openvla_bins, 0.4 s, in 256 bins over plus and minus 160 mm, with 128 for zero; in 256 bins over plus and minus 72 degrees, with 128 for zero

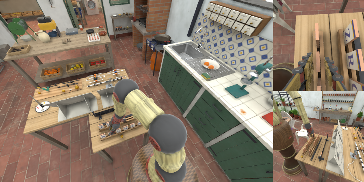R -233 368 1007, -39 71 59, -36 -71 61, 26. Base. Camera 1102, 0 -64 -76

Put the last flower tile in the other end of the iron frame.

129 132 131 128 128 129 51 128 128 128
